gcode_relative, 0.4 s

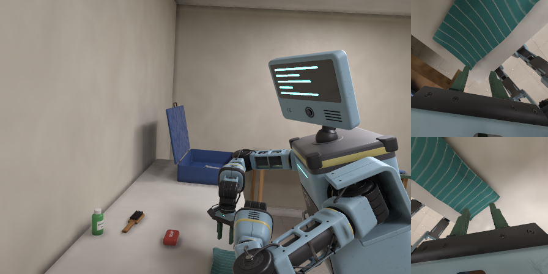R 393 -97 73, -1 -1 -100, 86 -52 -1, 45. L 302 93 72, 1 -1 -100, -84 -54 0, 45. Base. Camera 374 1017 662, 11 -98 -16, -99 -12 6

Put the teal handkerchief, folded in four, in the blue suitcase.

T1 G91 G1 X24.9 Y11.9 Z3.1 A-0.6 B0.2 C-14.6 S45.3
T2 G91 G1 X4.7 Y-9.0 Z3.5 A-0.4 B-0.2 C12.8 S45.3
